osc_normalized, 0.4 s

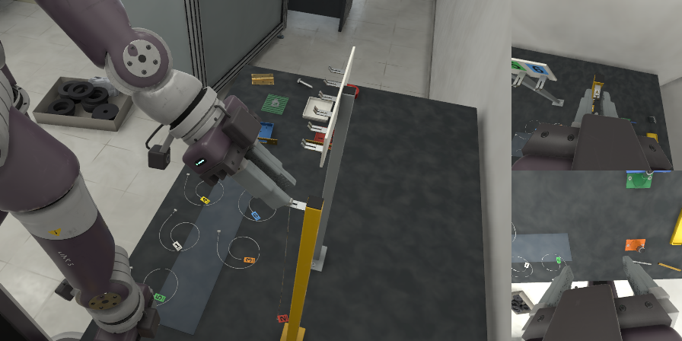R 347 -50 181, 0 0 -100, 0 -100 0, 94. L 550 68 469, 73 -12 -67, -16 -99 0, 19. Camera 571 -275 880, -10 67 -74, 99 15 0

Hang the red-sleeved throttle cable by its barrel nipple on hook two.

[-0.002, 0.000, 0.001, 0.000, 0.000, 0.000, -1.00, 0.090, -0.019, 0.002, 0.000, 0.000, 0.000, 0.60]
